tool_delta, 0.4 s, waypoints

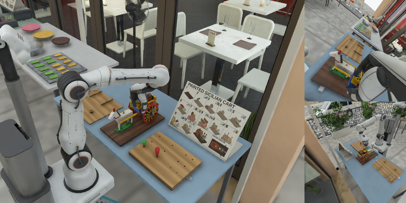R -46 865 1130, 0 100 -2, -65 2 76, 26, tips 21 34 176, 21 99 178, 9 64 89, -14 61 79, -31 59 72. Base. Camera 1048, 2 59 81, 100 -3 0

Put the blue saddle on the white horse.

R538585508498501491485t501521496i503479495m500500500r500500500l501500500 B500500500
